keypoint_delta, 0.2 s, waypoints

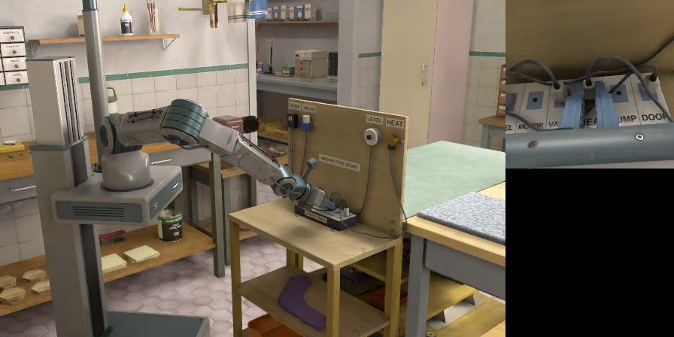R 223 561 1540, 68 53 51, 60 0 -80, 11. Base. Camera 615, -1 27 96, 100 2 0

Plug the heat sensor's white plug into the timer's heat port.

R499500500491500512509500487 B500500500
